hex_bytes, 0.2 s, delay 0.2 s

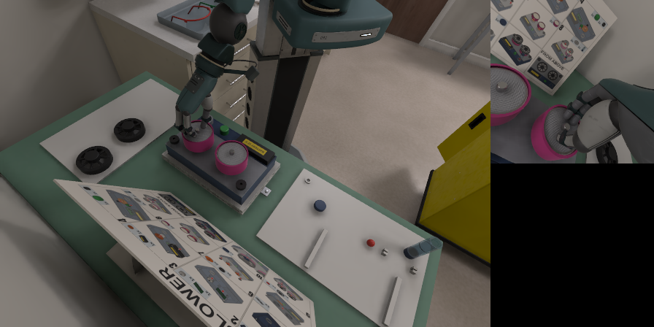R -91 431 409, -1 100 1, -71 0 -71, 19, tips 16 30 124, 24 64 125, 6 64 125. Base. Camera 563, 5 81 58, 100 -6 0

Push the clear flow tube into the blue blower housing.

9B477D79B7F88007069CF800800800800800800800800800800800800
